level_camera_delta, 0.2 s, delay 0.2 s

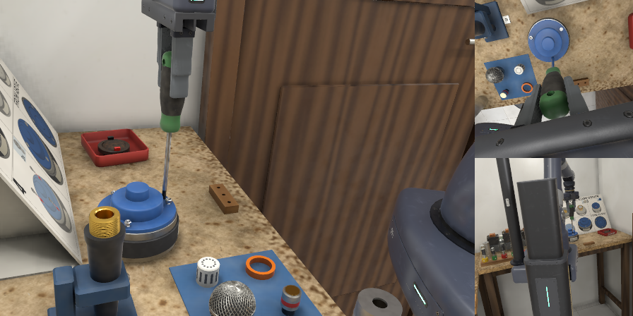R -62 168 561, 1 100 0, -48 0 88, 31. Camera 392, 5 42 90, 99 -11 0

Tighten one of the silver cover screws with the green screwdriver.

R498500496499395500490
